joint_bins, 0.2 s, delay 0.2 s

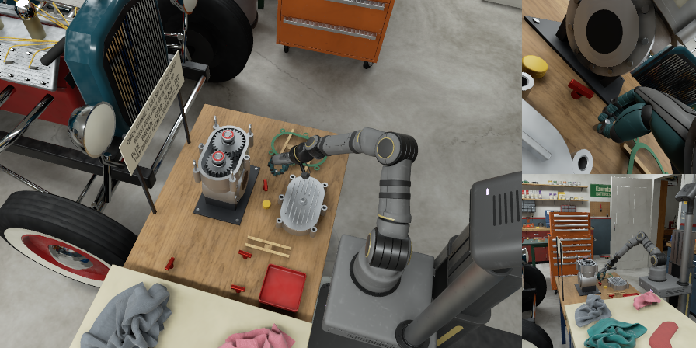R joints 86 51 42 102 26 15 -87, 447 -313 750, 10 0 -100, 100 -1 10, 2, tips 13 33 104, 20 47 105, 6 49 105. Torso joints 460. Base. Camera 268 551 2028, 15 -54 -83, -96 -28 1

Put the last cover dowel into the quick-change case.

128 102 129 130 132 144 142 0 128 128 128 128 128 128 128 128 128 128 128 128 128
